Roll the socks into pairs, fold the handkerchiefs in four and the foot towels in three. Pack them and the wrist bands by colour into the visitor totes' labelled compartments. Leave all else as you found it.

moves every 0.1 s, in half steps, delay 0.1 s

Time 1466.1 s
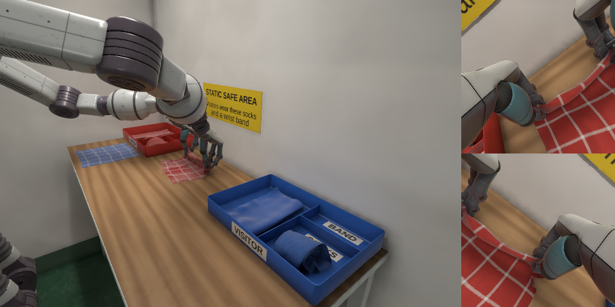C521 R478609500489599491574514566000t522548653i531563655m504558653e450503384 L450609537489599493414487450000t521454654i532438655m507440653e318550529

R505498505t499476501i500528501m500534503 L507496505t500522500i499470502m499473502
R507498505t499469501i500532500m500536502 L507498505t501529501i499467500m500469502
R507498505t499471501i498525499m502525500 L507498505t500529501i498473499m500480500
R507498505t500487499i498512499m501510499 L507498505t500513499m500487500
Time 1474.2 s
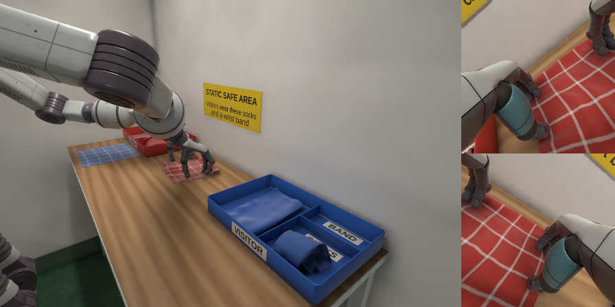C521 R465614490501600500584499554059t521518653i530598655m506598654e450509372 L440615533501600501411501454059t521482653i530402655m506402654e302557530

Ri500499499
hold
Rt501499500m500500501 Lm500499501
Lt500501500
Ri500501501 L500506500i501500500
hold
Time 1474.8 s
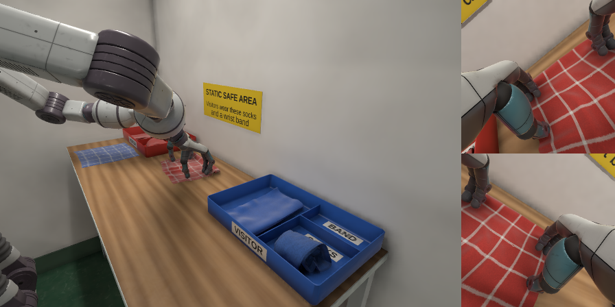C521 R465614490501600500584499554060t521518653i530598654m506597655e450509372 L440615533500600501411501454059t521482654i530402655m506402655e302557530

Rm499501500 Li500500499
R500506500 Li499500500
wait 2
Rt501502500i500498500m500498500 Lt500498500i500502500m500502500
Rt500505500i500495500m500495500 L500508500t500495500i500505500m500505500
Ri500495500 Lm500505500
R500508500t500505500i500495500m500495500 L500510500i500505500m500505500
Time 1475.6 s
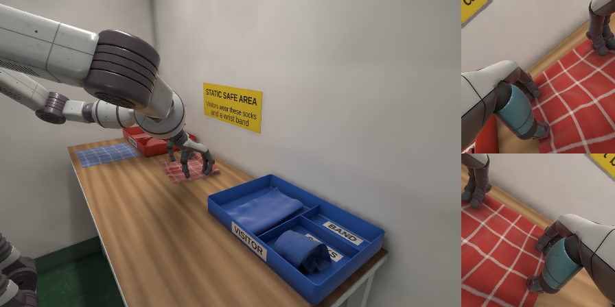C521 R465614490501600500584499554055t521520653i530596655m506595654e450509372 L440615533500600501411501454056t521481654i529405655m506405655e302557530

Rt500504500i500494500m500495500 Lt500495500i500505500m500505500
Rt500504500i500494500m500495500 Lt500495500i500505500m500505500
Rt500505500i500494500m500495500 Lt500494500i500505500m500505500
R502510500t500505500i500494500m500495500 Lt500494499i500505500m500505500
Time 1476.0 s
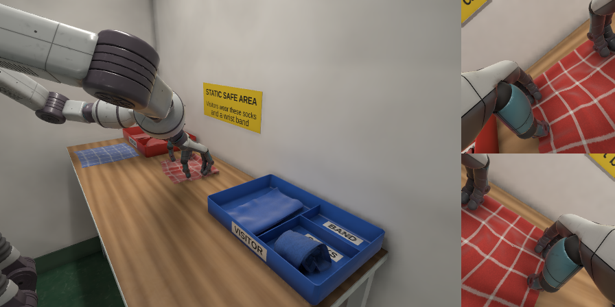C521 R465614490501600500584499554046t521522653i530590655m506588654e450509372 L440615533500600500411500454048t521480654i529411655m506411654e302557530

Rt500505500i500493500m500495500 L502510502500500500500t500493499i500505500m500505500
Rt501506500i500493500m500495500 Lt500493500i500505500m500505500
R500508500t501506500i500493499m500495500 L500510500t500495500i500505500m500505500
Rt500506500i500492499m500495500 Lt500495500i500506500m500505500
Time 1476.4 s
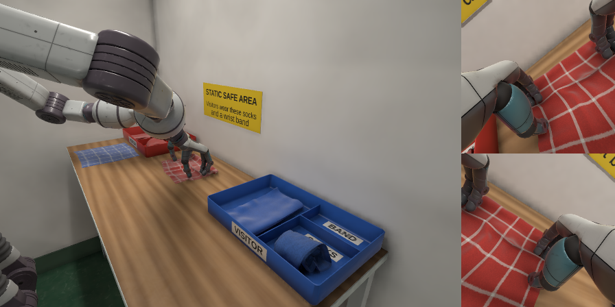C521 R466614491501600500584499554036t521526654i530583655m506582654e450509372 L441615534501600500411501454036t521473653i529416655m506418655e302557530

Rt500506500i500494500m500495500 Lt500494500i500506500m500505500
R502508500500500500500t501507500i500495500m500495500 Li500506500m500505500
Rt501508499i500495500m500495500 Lt500494500i500506500m500505500
Rt501508499i500494500m500495500 Lt500493500i500506500m500505500
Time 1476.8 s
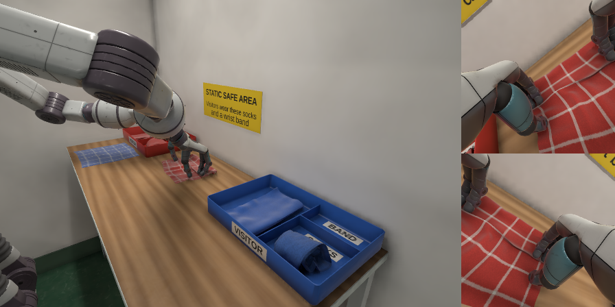C521 R465614490500600500584500554025t521531654i530575655m506576654e450509372 L440615533500600500411500454026t521470654i529423655m506424655e302557530

Rt500508500i500495500m500495500 Lt500492500i500506500m500505500
Rt500505500i500494500m500495500 L500508500t501492500i500507500m500505500
Rt500505500i500494500m500495500 Lt501490499i500507500m500505500
Rt500506500i500494500m500495500 L502510502t501490499i500507500m500505500
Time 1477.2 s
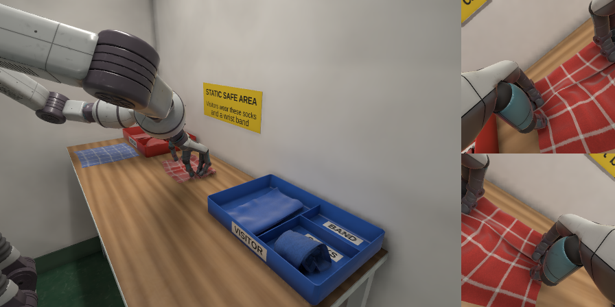C521 R465614490501600500584499554010t521538654i530569655m506569655e450509372 L440615533500600500411500454014t521465654i529430655m506430655e302557530

Rt500506500i500494500m500495500 Lt500491499i501507499m500506500
Rt500507500i500494499m500495500 Lt500493500i501506499m500506500
Rt500508499m500495500 Lt500493500i500504499m500505500
Rt500509499 Lt500492499
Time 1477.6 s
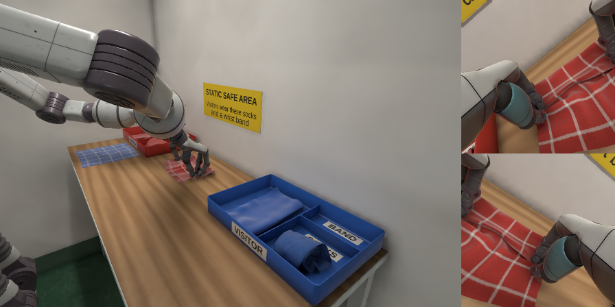C521 R465614490500600500584500554000t521543654i530562655m506563655e450509372 L440615533500600500411500454000t522457654i530437655m506437655e302557530

Rt500509499 Lt500490499
Rt500505499 Lt500489498
Rt502517494i499490496m501495497 Lt500487496i500507498m500504498
Rt503528489i499482492m501491495 Lt502476491i499515494m501508496
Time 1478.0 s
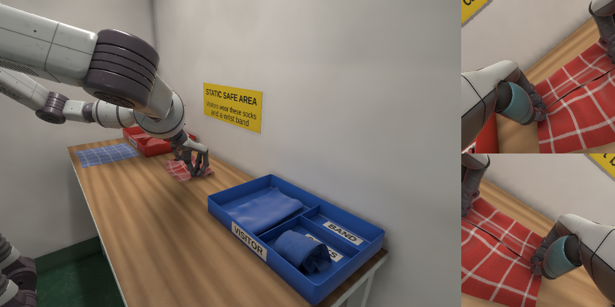C521 R465614490500600500584499554000t521545655i530562655m506561655e450509372 L440615533500600500411500454000t521455655i530437655m506438656e302557530

Rt504536485i498477490m501489494 Lt504465485i498522490m501511494
Lt504463484i498523489m501510494
hold
Ri498479490
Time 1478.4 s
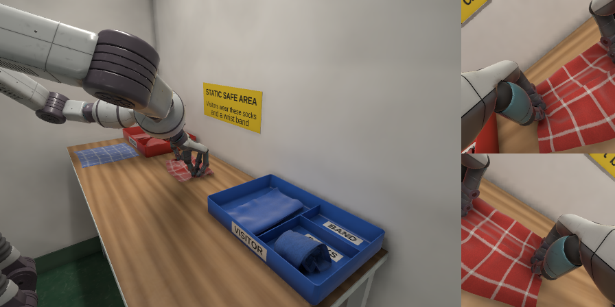C521 R465614491501600500584499554000t521547654i531560654m505560654e450509372 L440615533500600500411500454000t520453654i530438655m505441654e302557530

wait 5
L500512502
R502510500
L500510502
hold
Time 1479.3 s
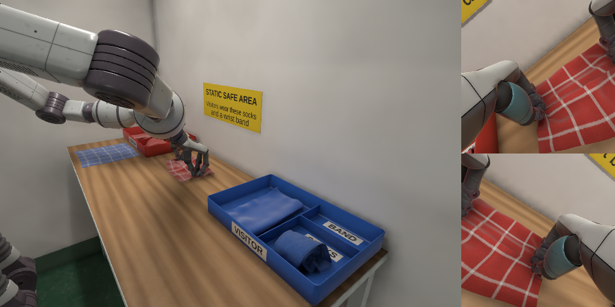C521 R465614491501600500584499554000t521547654i529561654m505560654e450509372 L440615533500600500411500454000t520452654i530438655m505441654e302557530

hold
hold
R502508498
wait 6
R502510500
hold
hold
L500512500
R502508500
hold
hold
L500510502
hold
hold
R500504498 L500504500
R500496498500498500500 L500498500
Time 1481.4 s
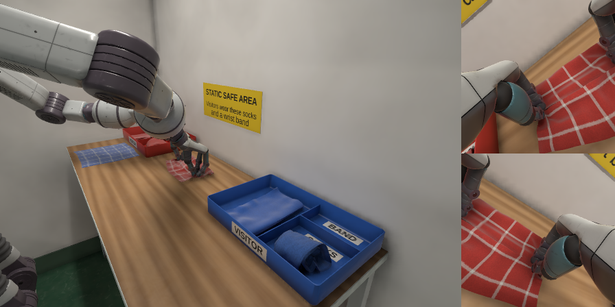C521 R465614491501600500584499554000t521547654i529561655m505560654e450509372 L440615533500600500411500454000t520452654i530438655m505441654e302557530

R500488500 L500488500
R500480500500498500500 L498478498
R498474500 L496474498
R496476498500498502500 L497476496
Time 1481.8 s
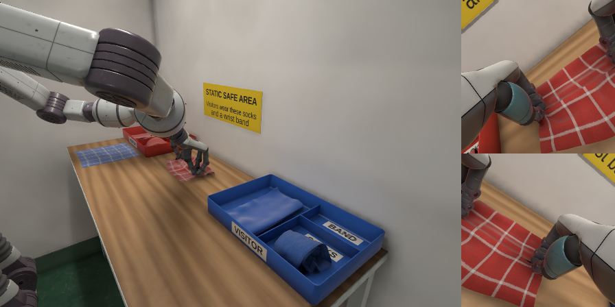C521 R465611491501600500584499555000t520548654i529562655m505559654e451507370 L440611533500600500411500454000t520452654i530438655m505440654e301556531

R496478498498498502500 L496478498
R500480498 L498478498500502502500
R500484502500498500500e504484500 L500482498
R498492500 L500488498
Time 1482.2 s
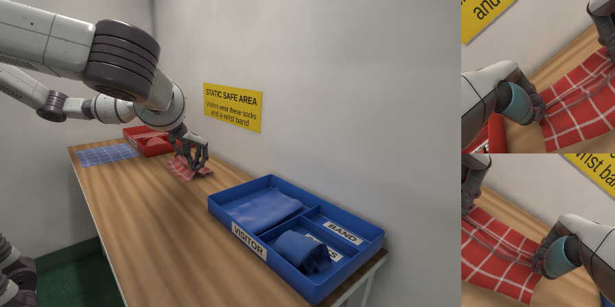C521 R465605490501600500583500556000t520548654i529562655m505559654e452504369 L440606533500600501411500455000t520452654i530438655m505440654e301555532

R496498500
hold
R500500500
hold
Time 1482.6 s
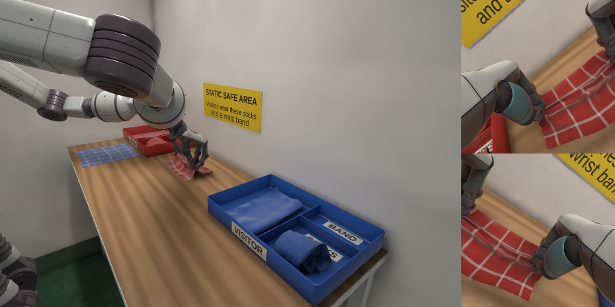C521 R465604490500600500583500556000t520548654i529562655m505559654e452503369 L440605533500600501411500455000t520452654i530438655m505440654e301555532

hold
R496494498 L495494495498498500500
R493484495 L491482493
R489472491500498500500 L485470490500498500500
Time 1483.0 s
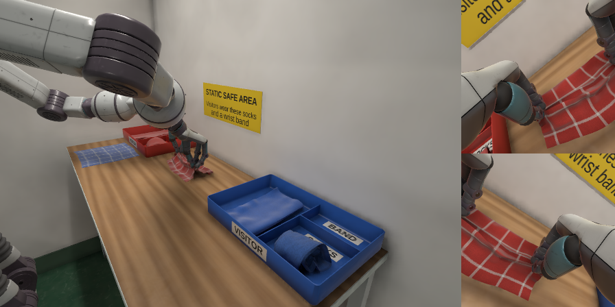C521 R464603490500600500583499556000t520548654i529562655m505559654e452503368 L439603532500600500411500454000t520452654i530438655m505440654e301555533

R485468488500496502500 L484466486500498500500
R486466486 L480464483500496500500
R485464488498496500500e506476485 L480462485e488490513
R485464488498496500500e506474487 L480462485
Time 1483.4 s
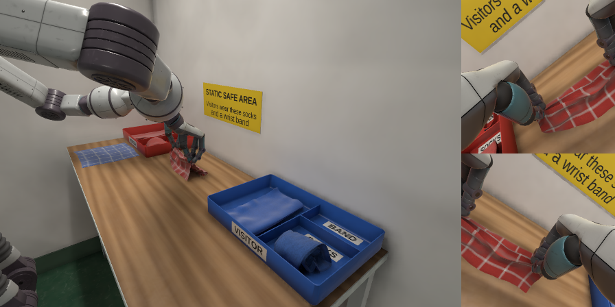C521 R461595487500600500581500558000t520548654i529562655m505559654e453499364 L435595529501600500412501452000t520452654i530438655m505440654e298554535

R483464488e504476484 L480462483498498502500
R478470483500498502500e504482480 L476466481498496502500
R478470483500496500500e502482480 L474468481
R476472481e502484480 L470472478500496500500
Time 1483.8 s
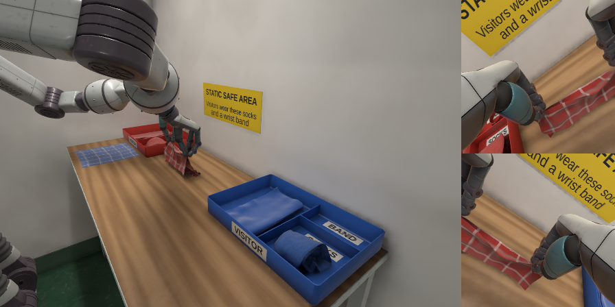C521 R457588484500600500580500560000t520548654i529562655m505559654e454494360 L430588525500600500413500450000t520452654i530438655m505440654e295552537

R474472481500498500500 L471472476500496500500
R470478478500496502500 L467478474
R470478478 L465478476500498502500
R470476478 L465476476500496502500
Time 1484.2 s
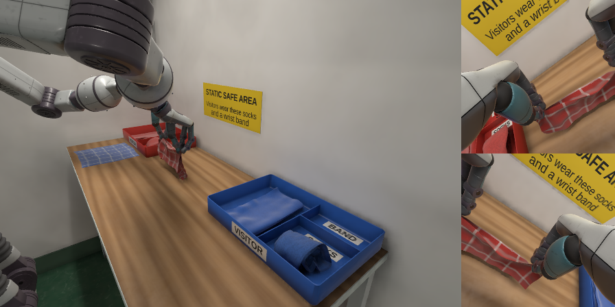C521 R451583480500600500579500562000t520548654i529562655m505559654e454492355 L423582520501600500414501449000t520452654i530438655m505440654e291552537

R468480478498496500500 L465480474
R472482480e502484484 L469482476500498502500
R478482483 L474482481500498500500
R481486488500498502500 L480486485
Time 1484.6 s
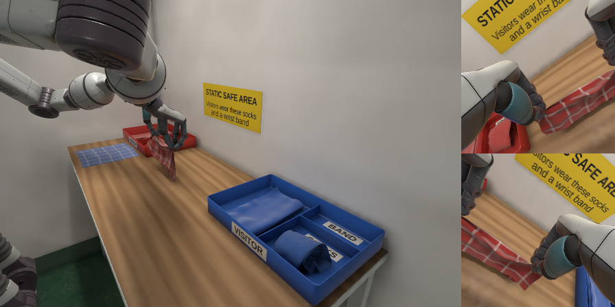C521 R445578476501600500578499563000t520548654i529562655m505559654e454490352 L417578515501600500415501447000t520452654i530438655m505440654e288553538

R485492490 L485492488500498502500
L493496493
hold
hold
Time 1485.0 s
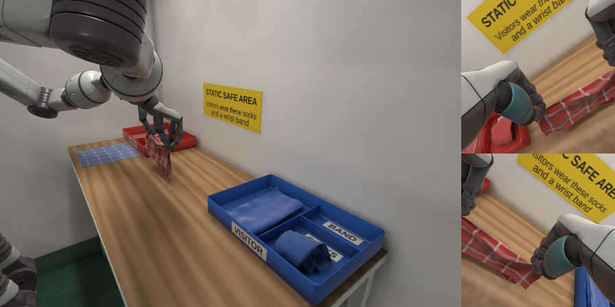C521 R443577475500600500577500564000t520548654i529562655m505559654e454489351 L415576514500600500416500446000t520452654i530438655m505440654e287553538

R500500500
hold
hold
hold
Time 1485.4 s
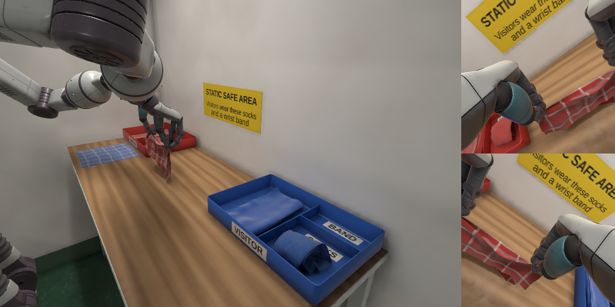C521 R443577475500600500577500564000t520548654i529562655m505559654e454489350 L415576514500600500416500446000t520452654i530438655m505440654e287553538

R500498500 L500498500
hold
hold
hold
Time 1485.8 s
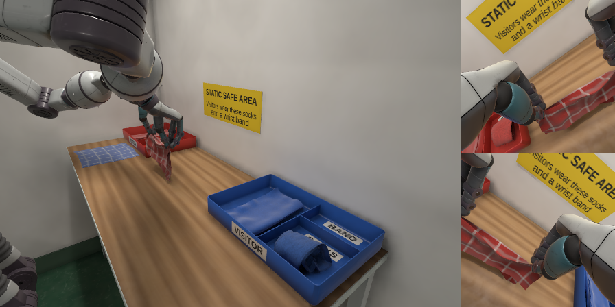C521 R443577475500600500577500564000t520548654i529562655m505559654e454489350 L415576514500600500416500446000t520452654i530438655m505440654e287553538

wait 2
R506504503 L505504505
R511506507 L511508509
R516510514 L516512514
R520512517 L520512515
R522514517 L522514517e512496501
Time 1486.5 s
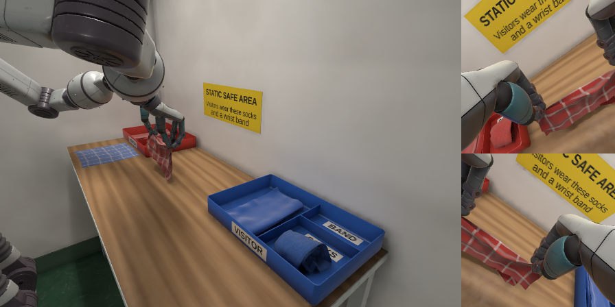C521 R446578476500600500577500564000t520548654i529562655m505559654e454490352 L417578516500600500416500446000t520452654i530438655m505440654e289553537

R522514517 L524516517
R522516517e500502516 L522518517
R520518515e500502516 L522520515
R520520515 L520520517
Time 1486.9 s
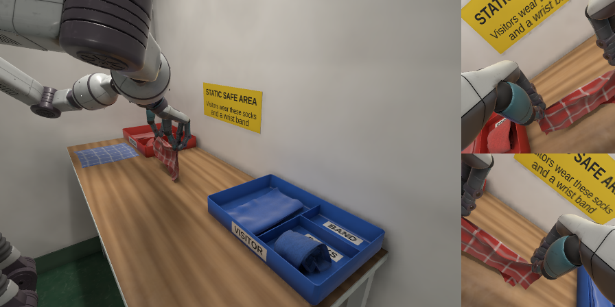C521 R451582480500600500577500564000t520548654i529562655m505559654e454491355 L422581519499600500416499446000t520452654i530438655m505440654e292552537

R520522515 L520520515
R520522517 L520522517
R520520515 L520520515
R519520512 L519520512
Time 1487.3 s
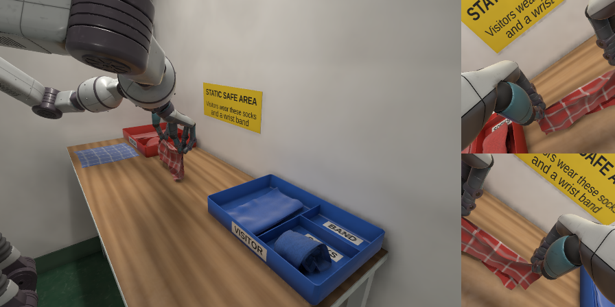C521 R455586483500600500577501564000t520548654i529562655m505559654e454493359 L426586523499600500416499446000t520452654i530438655m505440654e294553536

R515516510 L515518510
R511512509 L511514507
R507510507 L507510507
L503506504
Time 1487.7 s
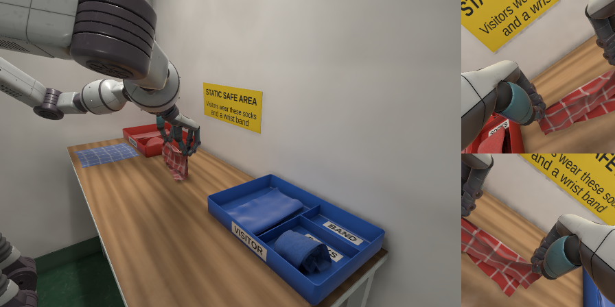C521 R458589485500600500577500564000t520548654i529562655m505559654e454495361 L429589524500600500416499446000t520452654i530438655m505440654e296554535

R502502500 L502502502
hold
hold
hold
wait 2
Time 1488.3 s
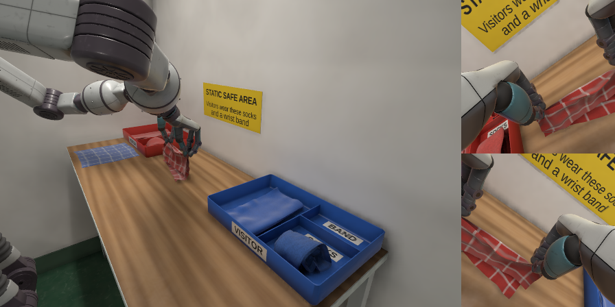C521 R458590486500600500577500564000t520548654i529562655m505559654e454495360 L430590525500600500416500446000t520452654i530438655m505440654e296554535

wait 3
R505490505 L506490503
R511480507e503484506 L511480507
R517470512e503476508 L517468512
R518466514 L516466514500502500500
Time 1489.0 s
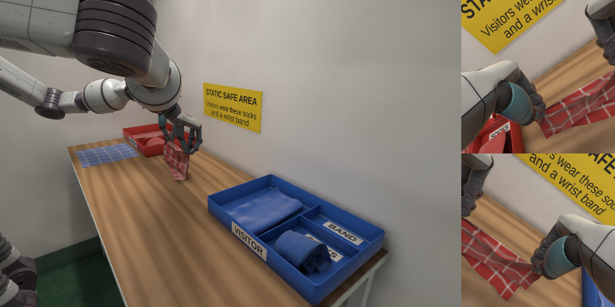C521 R460586487500600500577500564000t520548654i529562655m505559654e454493361 L432586526500600500416500446000t520452654i530438655m505440654e298553536

R520460517 L520460517
R522460517 L520462515
R524460519500502500500 L524462515
R528460521 L528464520
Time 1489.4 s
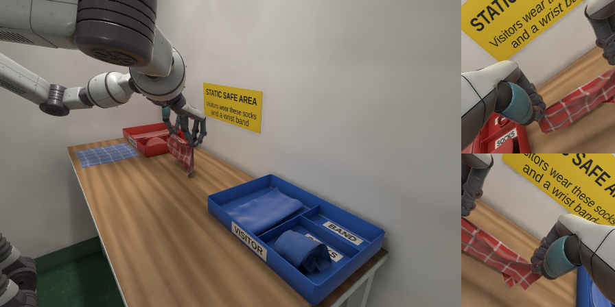C521 R465578490500600500577500563000t520548654i529562655m505559654e455489363 L436578529500600500415500447000t520452654i530438655m505440654e303549537

R529466524500502498500e502478518 L531466524500502498500e527476511
R532472522500504498500 L531472524500504500500
R526476519500506500500 L529476524502504500500
R515486512500506500500 L526480519500504498500
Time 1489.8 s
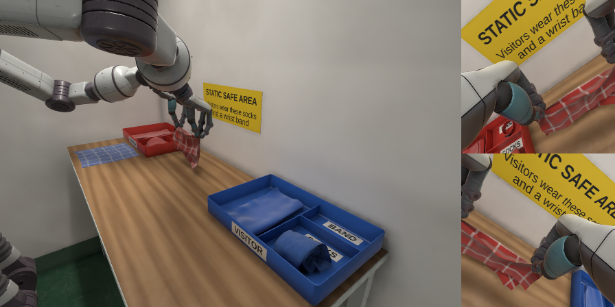C521 R471571495500600500579500561000t520548654i529562655m505559654e455485367 L442572534500600500414500449000t520452654i530438655m505440654e309544538

R496502498500504500500 L513492508500504498500
R478516483500506498500 L497508496500506500500
R469524476500506498500 L480522485500506500500
R465526474500506500500e499512488 L472528480500506498500
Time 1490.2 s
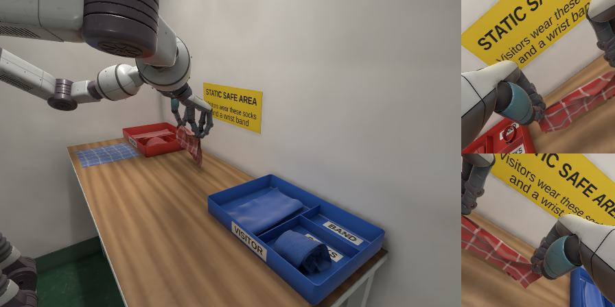C521 R468574493501600500581499558000t520548654i529562655m505559654e455487366 L443573534500600500412500452000t520452654i530438655m505440654e308544539

R465526476e499508488 L469530476500506498500
R465528476500504500500e499512488 L468530478500504500500
R465530476500504500500e497516488 L469532476500504502500
R465530474 L471532476
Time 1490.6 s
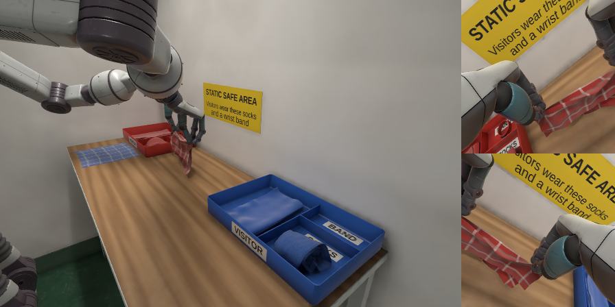C521 R460580487501600500583499555000t520548654i529562655m505559654e455490363 L436579529500600500411500455000t520452654i530438655m505440654e301548538

R467528476500502500500 L469530476500504500500
R465530474498504502500 L467532476
R463530473498504502500 L467532476498504500500
R467526476e499514490 L470528478
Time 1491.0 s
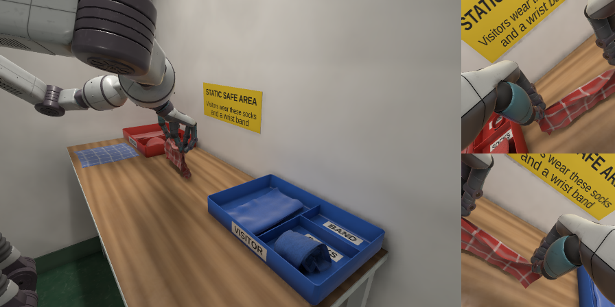C521 R453586482500600500584500554000t520548654i529562655m505559654e454494360 L430586524501600500410501457000t520452654i530438655m505440654e294551537

R467530476500502500500e499514492 L468530478500504500500
R467532476500502500500e497518492 L469532476
R467530476500502500500e495520491 L471530476
R469530476500502500500e495520493 L472532479500502502500
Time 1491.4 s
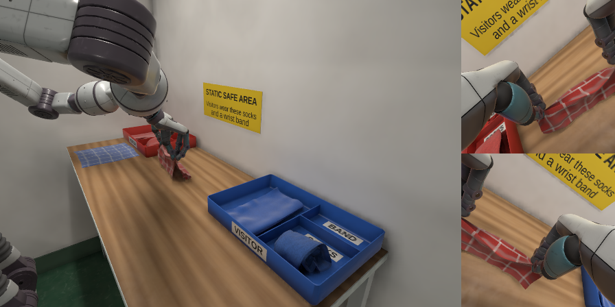C521 R446592477501600500585499552000t520548654i529562655m505559654e453497358 L423592520501600500409501459000t520452654i530438655m505440654e287554536

R467536476e497522494 L470536478500502502500
R469536476500502500500e497522494 L470536480
R468534478 L470534478
R468532478 L472532479500502500500
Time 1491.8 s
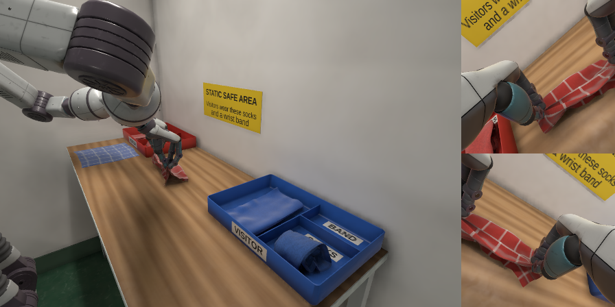C521 R439599472500600500586499552000t520548654i529562655m505559654e452502357 L417599515500600500409500459000t520452654i530438655m505440654e282557535

R470536478498502500500 L472536479
R472538479 L474536481e474506495
R476536483 L478534483
R482532486 L481530488
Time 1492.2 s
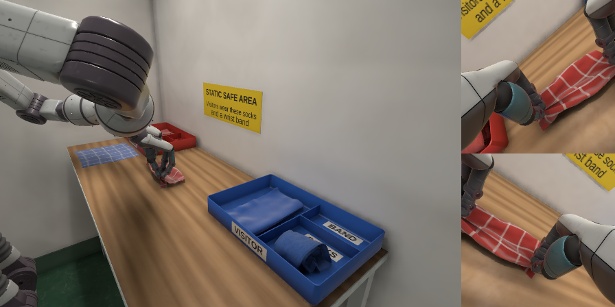C521 R434606468501600500586499551000t520548654i529562655m505559654e451507356 L412606511500600500408500460000t520452654i530438655m505440654e276559533

R485526488 L485526488
R489518491e498506500 L489518493
L497508496
hold
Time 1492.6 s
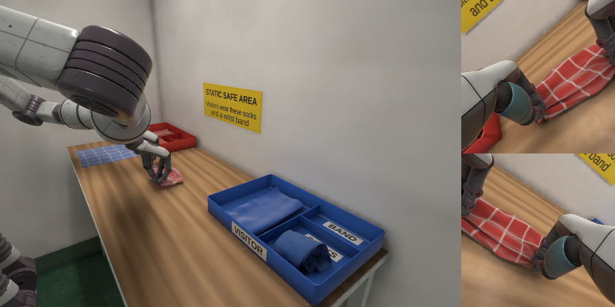C521 R432610466501600500586499551000t520548654i529562655m505559654e450509356 L409610510500600500408500460000t520452654i530438655m505440654e274560532

R500502500 L500502500
hold
hold
R498500500
R496500498502500500500 L496500498500500498500
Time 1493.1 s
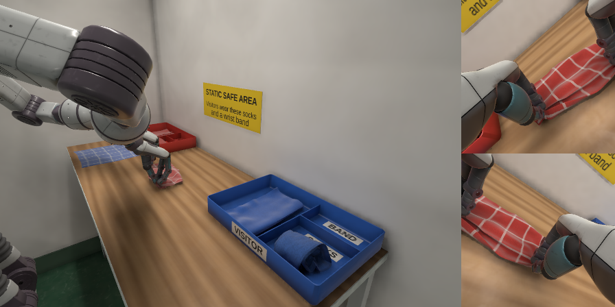C521 R432611466501600499586500551000t520548654i529562655m505559654e450509356 L409610510500600500408500460000t520452654i530438655m505440654e274560532

R493500495502500498500 L493500495500500496500
R491500493505498495500 L487500490503498494500
R489500493505498493500 L485500490503498492500
R487500490505498493500 L483502488503498492500
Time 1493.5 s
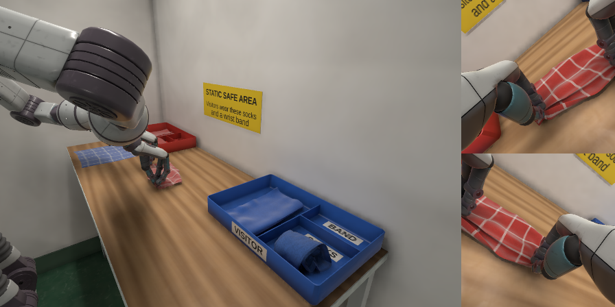C521 R430611465503600502586497552000t520548654i529562655m505559654e450511354 L408610508503600501409503459000t520452654i530438655m505440654e270561531

R485500490505498495500 L483502490503498492500
R485502488505498495500 L483502488505498493500
R487502488505500493500 L485500488505500493500
R485502490505500493500e498508498 L483502488503498492500
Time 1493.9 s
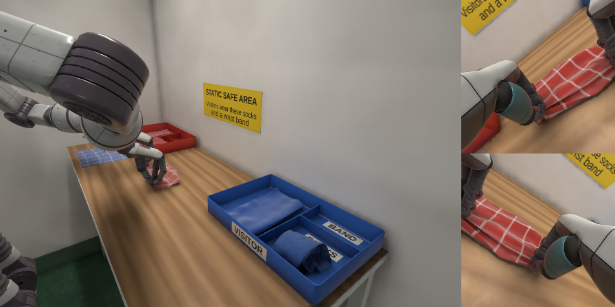C521 R427611463508600505585491552000t520548654i529562655m505559654e449513352 L404611506509600504409509459000t520452654i530438655m505440654e265562529

R485502492505498493500 L483502490503498492500
R489502493503498494500 L485502488503498492500i498522490
R491502493503498494500 L491500493503498492500
R491502493 L491502493
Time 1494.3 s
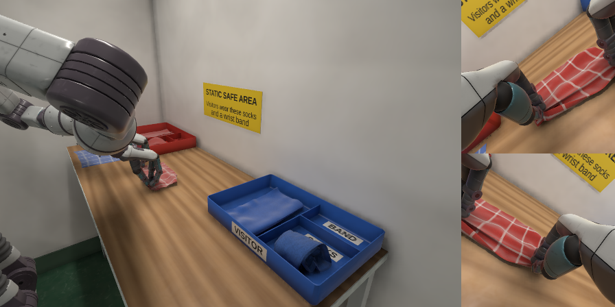C521 R425611462512599508584485553000t520548654i529562655m505559654e448515351 L401611504514599506411515458000t518451653i530440654m505439655e260564527

R493502493502500496500 L493502495502500498500
L496502498502500498500
L498502500
hold
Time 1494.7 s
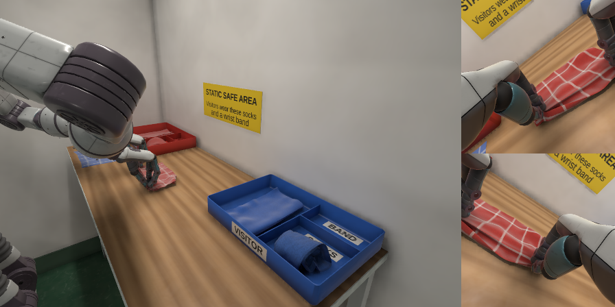C521 R424611461514598510583483553000t520548654i529562655m505559654e448516350 L400611503516598507411518458000t518451653i530440654m505439655e258564527

hold
hold
R496500500t504528488i499483492m501495496 L498500498t506472488i498515493m502507495
R494500497500500502500t502506496i500506501m500512500 L495500495500500502500t504495496i499492501m501490499
R495500495t500479500i500527501m500531501 L493500495t503523501i500471502m501473501
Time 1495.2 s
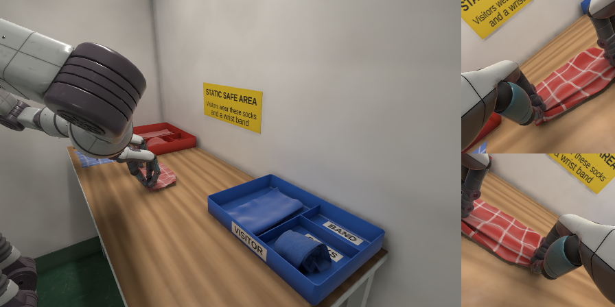C521 R423611461514599510583483553000t521549653i533561655m506560654e448516350 L400611503516598507411518458000t518450653i530439654m505437655e258564527

R495500495498500502500t500470501i497532500m500535501 L494500497498500502500t504528501i500468501m500470500
R495500495t500469501i498524499 L495500495498500502500t502531501i500475499m500478500
R495500495t500485500i499514499 L495498495t500515499i500486498m500488499
R495500495500500502500t500495500 L495500495500500502500i500494499
